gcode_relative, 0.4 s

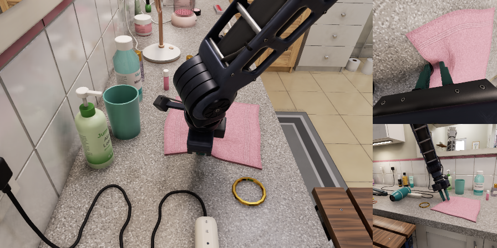R 395 533 19, 37 -5 -93, 92 -14 37, 23. Camera -38 580 453, 76 -2 -65, 0 -100 3

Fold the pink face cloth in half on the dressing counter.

G91 G1 X0.0 Y0.0 Z0.0 A0.0 B0.0 C0.0 S0.0
